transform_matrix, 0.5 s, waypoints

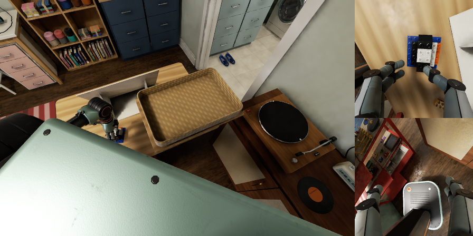R 170 -175 765, 48 34 -81, 0 -92 -39, 126, tips 0 -75 146, 12 74 147, -12 74 147. L 273 452 919, -10 4 -99, 92 38 -8, 38, tips 0 28 145, 12 -27 147, -12 -27 147. Base. Camera 110 25 1669, 44 17 -88, 37 -93 0
right matrix: 0.877 -0.005 0.480 0.170 -0.190 -0.922 0.338 -0.175 0.441 -0.387 -0.810 0.765; gripper: 0.126; thumb: 0.000 -0.075 0.146; index: 0.012 0.074 0.147; middle: -0.012 0.074 0.147
left matrix: -0.376 0.920 -0.105 0.273 0.923 0.383 0.045 0.452 0.081 -0.080 -0.993 0.919; gripper: 0.038; thumb: 0.000 0.028 0.145; index: 0.012 -0.027 0.147; middle: -0.012 -0.027 0.147
base: 0.000 0.000 0.000

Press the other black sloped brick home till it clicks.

right matrix: 0.877 -0.005 0.480 0.170 -0.189 -0.922 0.337 -0.175 0.441 -0.386 -0.810 0.765
left matrix: -0.382 0.915 -0.130 0.264 0.924 0.379 -0.050 0.452 0.003 -0.139 -0.990 0.911; index: 0.012 -0.028 0.147
